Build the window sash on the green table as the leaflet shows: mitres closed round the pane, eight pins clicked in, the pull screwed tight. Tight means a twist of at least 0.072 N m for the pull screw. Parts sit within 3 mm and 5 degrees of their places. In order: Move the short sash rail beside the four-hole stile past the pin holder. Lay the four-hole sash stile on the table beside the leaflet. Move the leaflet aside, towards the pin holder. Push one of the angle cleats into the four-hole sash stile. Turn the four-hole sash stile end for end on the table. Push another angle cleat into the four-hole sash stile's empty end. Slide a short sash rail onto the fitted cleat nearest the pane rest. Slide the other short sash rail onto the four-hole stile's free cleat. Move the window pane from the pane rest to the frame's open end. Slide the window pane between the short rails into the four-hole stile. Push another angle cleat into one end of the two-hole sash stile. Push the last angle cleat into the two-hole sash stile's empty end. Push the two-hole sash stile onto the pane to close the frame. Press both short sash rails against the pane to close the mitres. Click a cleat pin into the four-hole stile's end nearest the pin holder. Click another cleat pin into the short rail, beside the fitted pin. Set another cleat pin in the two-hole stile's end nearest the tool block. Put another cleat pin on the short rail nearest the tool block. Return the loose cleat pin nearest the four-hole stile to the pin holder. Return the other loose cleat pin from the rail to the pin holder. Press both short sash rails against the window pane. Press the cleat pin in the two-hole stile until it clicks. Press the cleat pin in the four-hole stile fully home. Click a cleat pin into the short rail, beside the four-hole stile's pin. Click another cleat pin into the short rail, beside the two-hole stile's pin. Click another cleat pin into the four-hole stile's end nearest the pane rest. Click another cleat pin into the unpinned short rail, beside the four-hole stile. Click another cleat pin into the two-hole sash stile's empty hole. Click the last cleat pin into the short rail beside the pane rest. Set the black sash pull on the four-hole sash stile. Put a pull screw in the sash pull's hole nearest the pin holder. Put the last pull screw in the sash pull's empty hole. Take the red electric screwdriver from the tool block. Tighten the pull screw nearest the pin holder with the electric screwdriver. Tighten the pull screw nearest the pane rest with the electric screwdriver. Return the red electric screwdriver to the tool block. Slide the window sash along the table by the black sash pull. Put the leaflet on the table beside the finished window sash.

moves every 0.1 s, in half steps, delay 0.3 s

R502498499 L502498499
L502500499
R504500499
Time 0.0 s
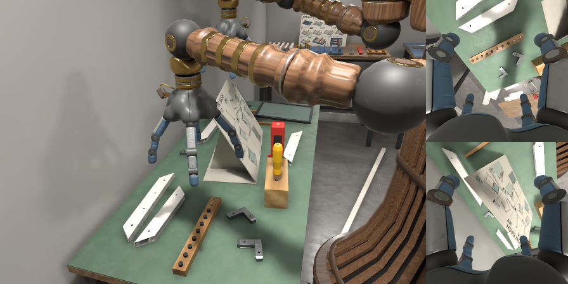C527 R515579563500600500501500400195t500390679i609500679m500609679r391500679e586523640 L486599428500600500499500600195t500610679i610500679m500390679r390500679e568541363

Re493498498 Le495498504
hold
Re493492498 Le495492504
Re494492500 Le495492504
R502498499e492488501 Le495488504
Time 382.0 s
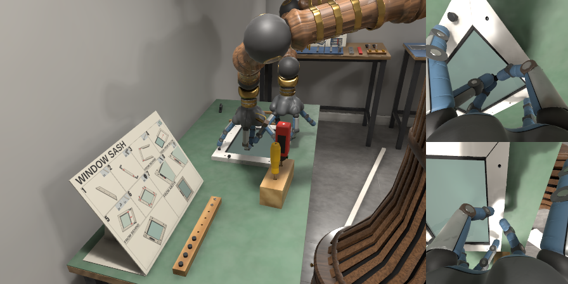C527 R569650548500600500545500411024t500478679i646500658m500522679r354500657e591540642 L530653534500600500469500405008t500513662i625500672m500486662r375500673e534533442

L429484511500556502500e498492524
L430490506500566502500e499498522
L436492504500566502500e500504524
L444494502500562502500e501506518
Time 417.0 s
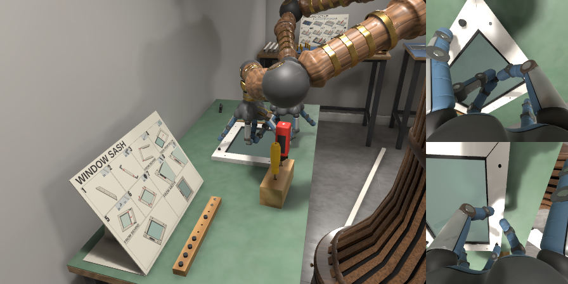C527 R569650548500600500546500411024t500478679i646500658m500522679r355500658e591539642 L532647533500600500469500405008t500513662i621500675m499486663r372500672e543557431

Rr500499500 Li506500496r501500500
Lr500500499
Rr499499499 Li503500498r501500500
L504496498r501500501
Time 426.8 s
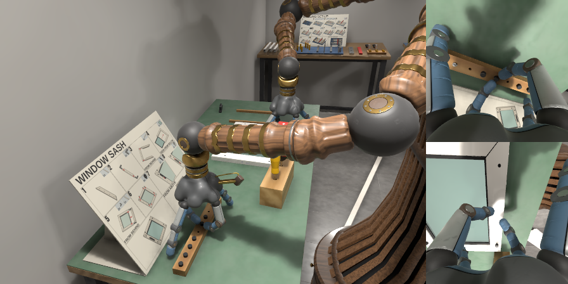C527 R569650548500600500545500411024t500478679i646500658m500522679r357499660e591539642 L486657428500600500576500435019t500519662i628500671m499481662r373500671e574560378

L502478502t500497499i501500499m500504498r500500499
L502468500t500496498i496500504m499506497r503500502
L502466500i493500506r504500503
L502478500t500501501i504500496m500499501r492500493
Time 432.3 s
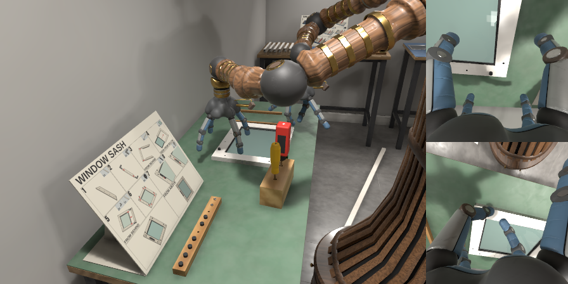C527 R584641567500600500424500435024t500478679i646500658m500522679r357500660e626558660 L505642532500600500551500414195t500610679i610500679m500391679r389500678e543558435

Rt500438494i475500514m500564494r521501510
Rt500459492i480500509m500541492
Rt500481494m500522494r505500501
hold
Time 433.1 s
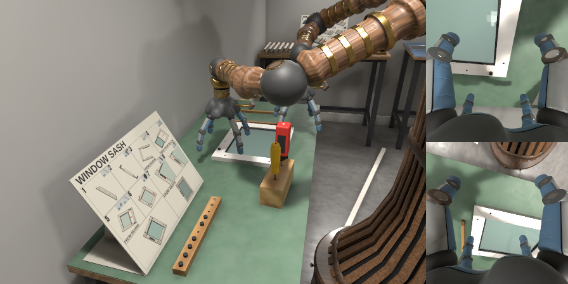C527 R584641567500600500424500435195t500392679i610500679m500609679r389500679e626558660 L505642532500600500551500414195t500610679i610500679m500391679r389500678e543558435

R483500515494504502500t500512500i489500500m500489500r511500500 L521498485510504497500t500489500i489500500m500510500r512500501
R464500530488508505500t500511500i488500500m500489500r512500500e537488522 L536500474518504495500t500489500i489500500m500511500r512500500e522520438
R447500545482514505500t500508500i489500500m500490500r511500500e554488527 L552502463524506493500t500491499i489500499m500510499r510500499e539532415
R435500556478516505500t500505500i489500500m500490500r511500500e564494526 L563504456527508490500t500494499i489500499m500510499r510500499e554544404
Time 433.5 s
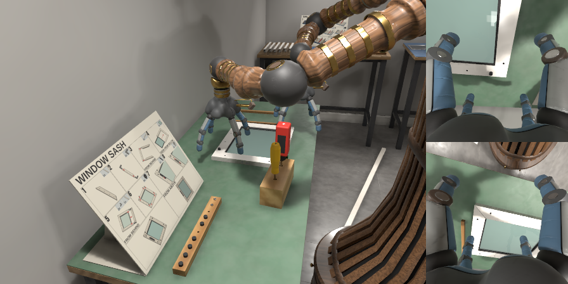C527 R583641567500600500423500436195t500392679i609500679m500608679r392500679e627558661 L506642532500600500550500414195t500608679i609500679m500392679r391500679e543558434

R426502565474518506500t500505500i489500500m500490500r511500500e563502520 L565504454529508490500t500495500i489500500m500510500r511500500e564546404
R424502567474518506500t500505500i489500500m500490500r511500500 L556502460527506490500t500494500i487500500m500512500r512500500e561540420
R428502563476518505500t500507500i489500500m500490500r511500500 L542502471522504493500t500493500i487500500m500512500r512500500
R441502552480514505500t500508500i489500500m500490500r511500500 L527502484512502495500t500492500i488500500m500511500r512500500
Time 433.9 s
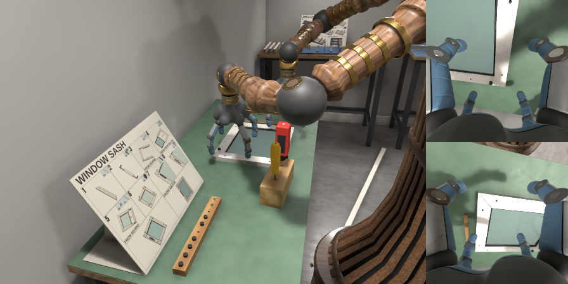C527 R572642576496599488418490443169t500405679i593500679m500594679r407500679e638556666 L516642525505598517547512412169t500595679i593500679m500407679r406500679e551565416

R458502537486510505500t500508500i489500500m500490500r511500500 L512500493t500492500i488500500m500512500r512500500
R475500524492508503500t500508500i488500500m500489500r512500500 L504500498502500498500t500491500i488500500m500512500r512500500
R491500509496504502500t500509500i488500500m500489500r512500500 Lt500491500i488500500m500512500r512500500
Rt500509500i488500500m500489500r512500500 L502498498t500490500i488500500m500512500r512500500
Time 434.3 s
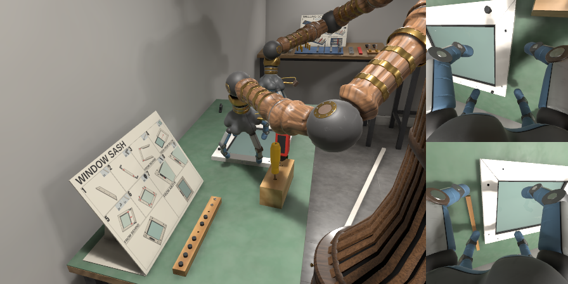C527 R556642589491595471412479457149t500413679i580500679m500582679r421500679e647558668 L526643519510594532545524414147t500587679i578500679m500421679r421500679e563572402

Rt500509500i488500500m500488500r512500500 Lt500491500i488500500m500512500r512500500
Rt500509500i488500500m500488500r512500500 Lt500489500i488500500m500512500r512500500
Rt500511500i494500500m500487500r505500500 Lt500488500i495500500m500505500r505500500
Rt500512500i494500500m500494500r506500500 Lt500488500i495500500m500505500r505500500
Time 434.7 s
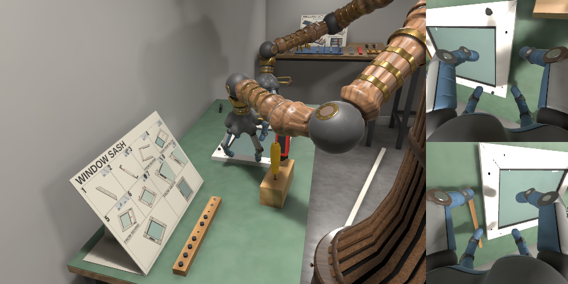C527 R552643592489594467411476461125t500424679i566500679m500569679r435500679e649559668 L526643519511594533545525414121t500575679i564500679m500435679r435500679e564572402

Rt500512500i496500500m500494500r504500500 Lt500488500m500504500r503500500
Rt500502499i497500499m500497499r503500499 Lt500499500i496500500m500504500r504500500
Rt500504498i492500498m500491498r508500498 Lt500497499i492500498m500510498r509500498
Rt500504500i499500500m500499500r501500500 Lt500496500i500499500m500501500r501500500
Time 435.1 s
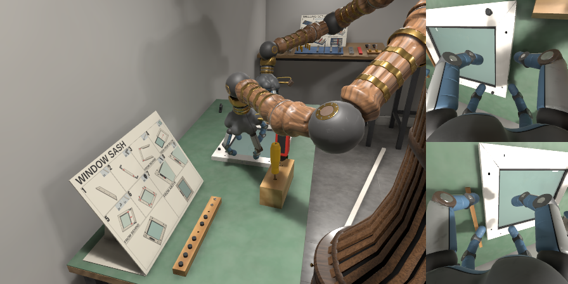C527 R552643592488594467411475461098t500437680i555500679m500555679r444500679e649559668 L526643519511594533545525414097t500561679i554500679m500444679r445500679e564572402

Lt500496499i498500499m500503499r502500499
Rt500504501 Lt500498501i504500501m500496501r496500501
R502502498m500501500 L502504498t500499501
R502512498 L502514500
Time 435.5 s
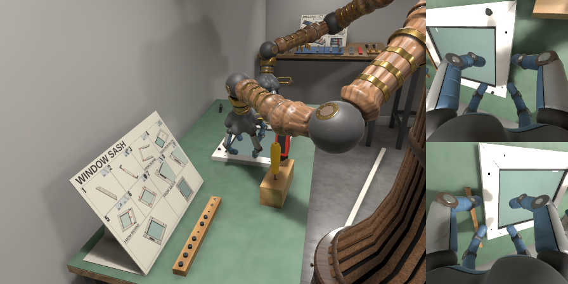C527 R552643592488594467411475461085t500444678i549500678m500549678r451500678e649559668 L526643519511594533545525414083t500555678i548500678m500452678r452500678e564572402

R500520498 L502520500t500499500
R500522498 L504522500498502500500
R500522498502500500500 L504522500
R502522496e488504495 L502522502500500500500
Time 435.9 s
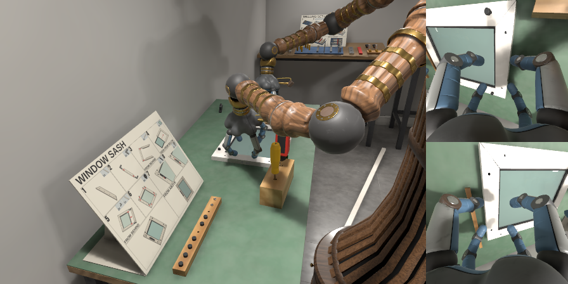C527 R552644592489594467411475461084t500448679i551500679m500551679r449500679e649560667 L526644519511594533545525414084t500552679i551500679m500449679r448500679e564573402

R502520496 L502520500
R502518498 L502518500
R502516496 L502516500
R500510496 L504512502
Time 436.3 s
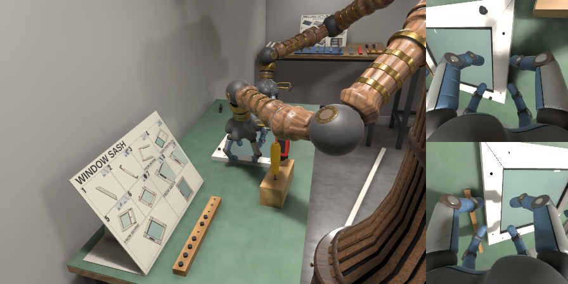C527 R552649592489594468411476460083t500448679i551500679m500551679r449500679e648562666 L526650519511594532544524413084t500552679i552500679m500448679r448500679e564575403

R500506494 L504508504
R499504492 L504504506
R499502490 L504502506
R499500490 L504500506
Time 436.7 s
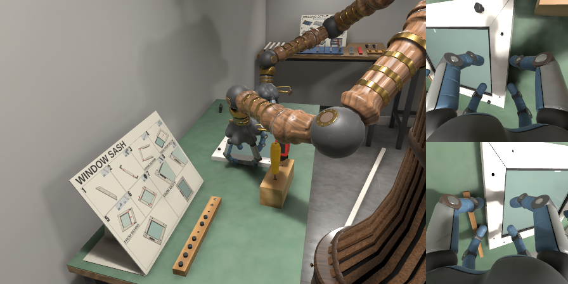C527 R552653592489594468411476461083t500448679i551500679m500551679r449500679e648564665 L527653520511594532544524414084t500552679i552500679m500448679r448500679e565576404

R499500492 L504500506
L504500504
Rt500501499r501502500 Lr501499500
hold
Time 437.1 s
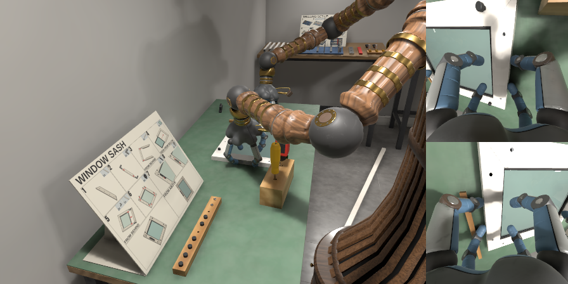C527 R551654590489594468411476461084t500448679i551500679m500551679r448499679e647565665 L527654521511594532544524413085t500552679i552500679m500448679r448501679e565577406

Rr501503500 Lt500498499r501498500
R502496500 L504498500
R506488508 L499490490
R507472512r502503500 L497474486t500497500e495486488
R506450508r501501500 L499452490t500499500e487476489
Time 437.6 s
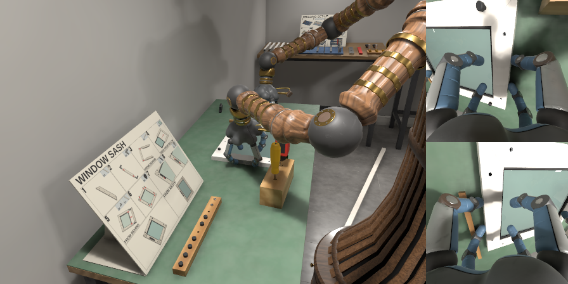C527 R551654590489594468411476460084t500448679i551500679m500551679r447499679e647565664 L527654521511594531544523413085t500553679i552500679m500448679r448501679e565577406

R509444485504500502500r500499500 L495446510496500498500e471472514
R523458448512502505500 L483458547488500497500t500501500r500501500e442466564
R533478420520502507500 L475476576482502495500e433478608
R534494410523502509500 L471490586480502495500e444494632
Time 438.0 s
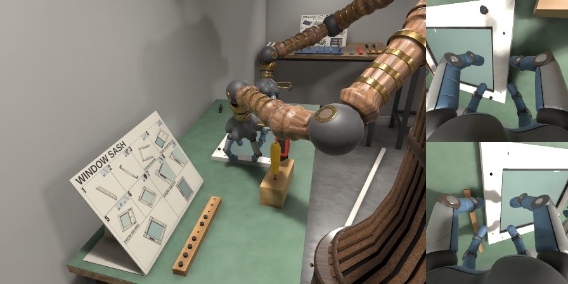C527 R552646592488594469411476461083t500448678i551500679m500551679r449502679e648562667 L526647520511594531544524413083t500551678i552500679m500448679r448499679e564574403

R536500410523502509500 L471500586480502495500e451486637
R539502411523502509500 L473502586480502497500
R539502411523502509500 L473500584480502497500
R537500414521504509500 L473502582480502497500
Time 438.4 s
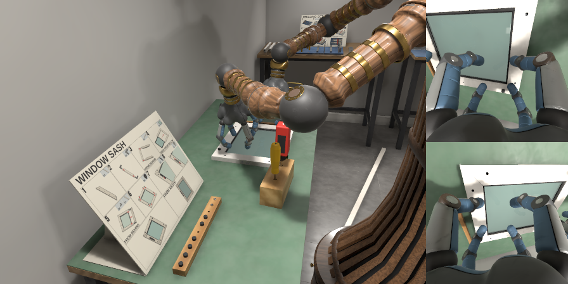C527 R558643575482597483412477459083t500448678i551500679m500551679r448500679e642561665 L521643536516597518544510411084t500551678i552500679m500448679r448500679e552570423

R535502416521504509500 L473502578482502499500
R531502422521502509500 L477500574482502499500
R526502436516500507500 L482500559486500499500
R521500453512500505500 L487498541490500501500
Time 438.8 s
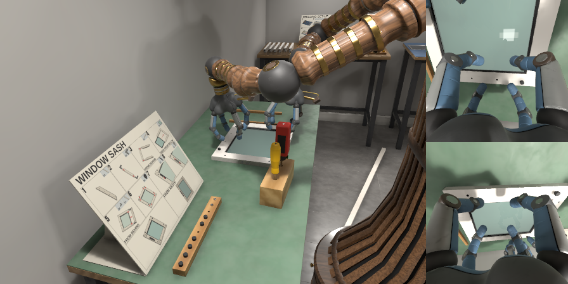C527 R566643557475597499412477457083t500448678i551500679m500551679r448500679e627570654 L514644554520598502542493410084t500551678i552500679m500448679r448500679e544562454

R512500473 L493500518
hold
L500498496
hold
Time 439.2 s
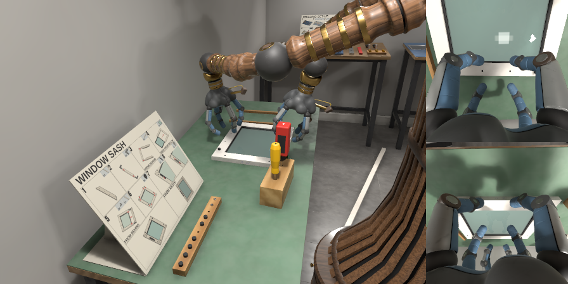C527 R571643545471595510413478455083t500448678i551500679m500551679r448500679e615577640 L511644566522597492541483410084t500551678i552500679m500448679r448500679e545556480

R502498498
hold
R502502498 L502502498
R498520498500502500500 L504518498e505500514
R494538498 L506536500500502500500
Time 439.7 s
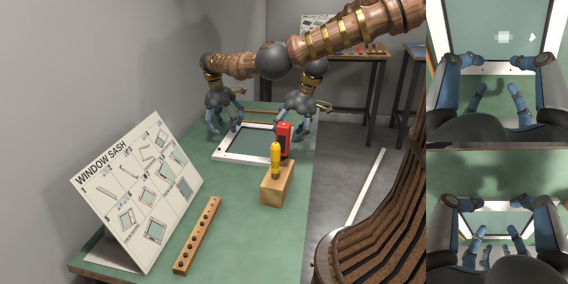C527 R571643545471595510413478455083t500448678i551500679m500551679r448500679e614578639 L510644566521597492541484410084t500551678i552500679m500448679r448500679e545555481

R494544500 L504542500
R494540502 L504540498
R494526500e498500498 L508526496
R494514500500502500500 L512512495
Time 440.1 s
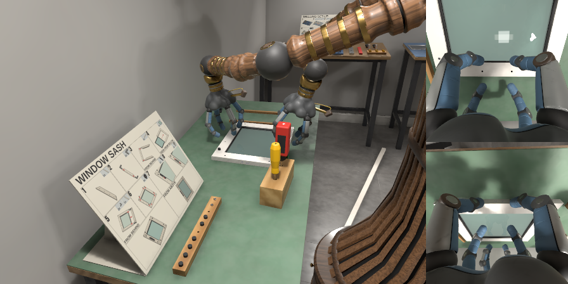C527 R570648545471595510413478456083t500448678i551500679m500551679r448500679e615579638 L511648566521597492541484410084t500551678i552500679m500448679r448500679e546556483

R492504501 L510502493
R492500501 L510498493
R492498502 L508498496
R494498502
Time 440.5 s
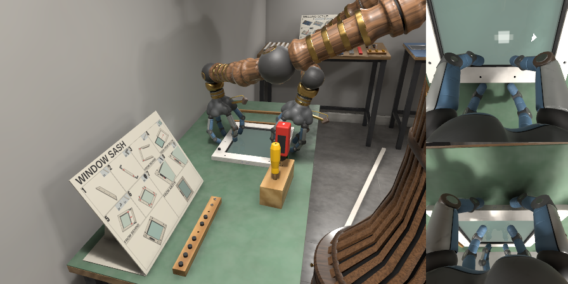C527 R568655546471595511412478457083t500448678i551500679m500551679r448500679e615580638 L512655566521597492541483410084t500551678i552500679m500448679r448500679e548559484

R496498500
hold
Rt500500501
hold
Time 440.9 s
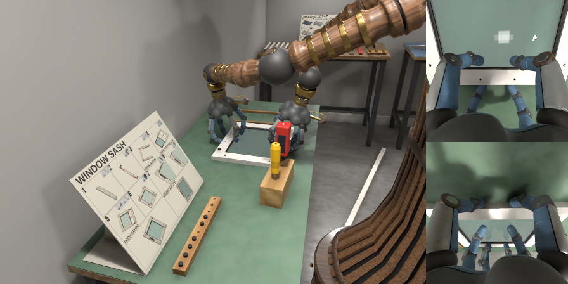C527 R566655546471595511412479457083t500448678i552500679m500551679r448500679e615580638 L513655566521597492541484410084t500551678i552500679m499448679r448500679e547560483

R502498498 L502498498
R510496495i499502500 L496492500r501500500
R518488493 L490480503m501501499
R518464493i499501500 L492458501m501500500
R510442493i500499500 L498442498e487474491
R504440496i500499500 L502444496e485474489
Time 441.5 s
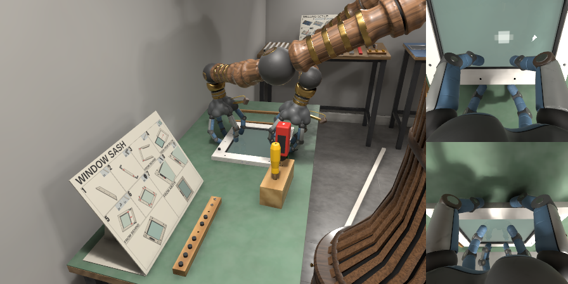C527 R567654546471595511412478457084t500448679i552500679m500551679r448500679e615580638 L512655566521597492541484410084t500551678i552500679m500448679r448500679e547560483

R504454496 L502456496m499500500e492480497
R502474496 L502476498
L502492498
hold
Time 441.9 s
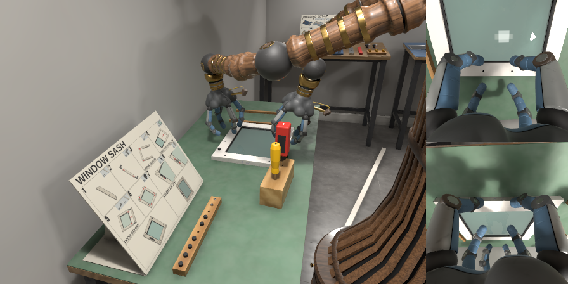C527 R569644545471595510412478457083t500448679i552500679m500551679r448500679e614578638 L511644566521598492541484410084t500551678i552500679m501448679r448500679e544555481

L502498498
Lt500501500r499500500
Lt500509503i515500503m500492502r487500503
Lt500526505i544500503m500473504r464500504
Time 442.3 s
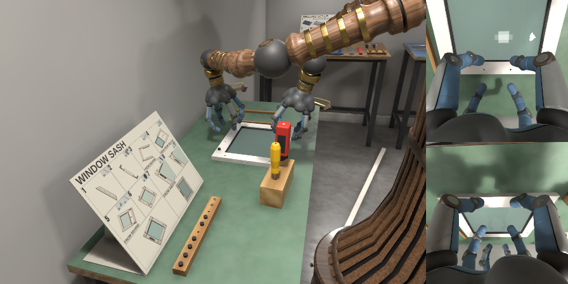C527 R569641545471595511412478457083t500448679i552500679m500551679r448500679e613577638 L511641566521597492541484410084t500551678i552500679m500448679r448500679e544554480

Lt500542503i566500495m500462503r429500492
Lt500545498i568500482m500455499r424500479
Lt500529496i551500477m500466496r444500476
Lt500514497r473500483
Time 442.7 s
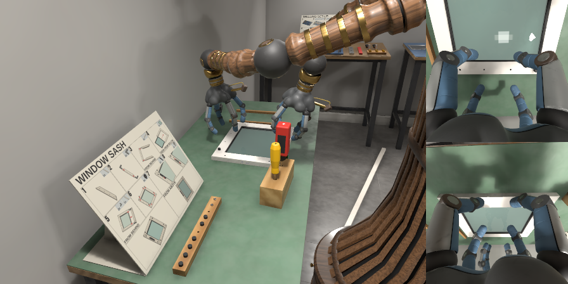C527 R569641545471595511412478457083t500448679i552500679m500551679r448500679e613578638 L511641566521597492541484410118t500570683i580500683m500432683r425500683e544554481

Lt500506498i514500490r490500491
Li507500495
Lt500504499r498500498
R500500496502498500500t500504500i497500500m500497500r503500500 L502496494t500494500m500502500
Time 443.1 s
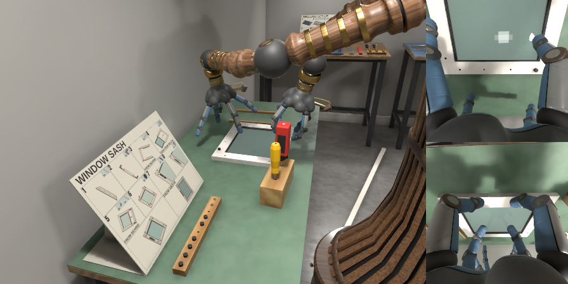C527 R569641545471595511412478457083t500448679i552500679m500551679r448500679e613578638 L511641566521597492541484410195t500607680i641500661m500392680r357500660e544554481

R495502480502488494500t500506500i495500500m500495500r505500500 L499484480500494502500t500486500m500508499
R486502461501476486500t500506500i495500500m500495500r505500500 L496470462500486504500m500511500
R474506438503462478500t500506500i495500500m500495500r505500500e435478458 L492452440498476506500t500491499m500510499
R467510420502450474500t500506500i495500500m500495500r505500500e420472443 L489438423497468508500t500495500m500511500
